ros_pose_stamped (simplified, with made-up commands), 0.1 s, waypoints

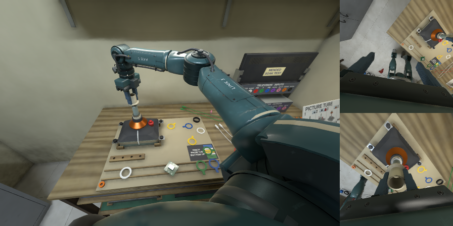R 605 -170 278, 0 0 -100, 51 -86 0, 35. L 500 182 564, 0 0 -100, 0 -100 0, 110. Base. Head -34 39. Camera 100 -49 581, 64 -44 -62, -57 -82 0
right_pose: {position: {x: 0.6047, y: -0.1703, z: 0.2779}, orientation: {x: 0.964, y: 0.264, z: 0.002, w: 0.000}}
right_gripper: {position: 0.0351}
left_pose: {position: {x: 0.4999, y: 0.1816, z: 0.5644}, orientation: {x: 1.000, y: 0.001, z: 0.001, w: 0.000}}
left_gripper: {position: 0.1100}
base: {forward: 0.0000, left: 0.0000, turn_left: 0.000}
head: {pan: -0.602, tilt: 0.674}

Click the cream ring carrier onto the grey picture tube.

right_pose: {position: {x: 0.6055, y: -0.1708, z: 0.2679}, orientation: {x: 0.965, y: 0.263, z: 0.005, w: 0.008}}
right_gripper: {position: 0.0004}
left_pose: {position: {x: 0.4997, y: 0.1815, z: 0.5645}, orientation: {x: 1.000, y: 0.001, z: 0.001, w: 0.001}}
base: {forward: -0.0002, left: -0.0002, turn_left: 0.000}
head: {pan: -0.587, tilt: 0.674}
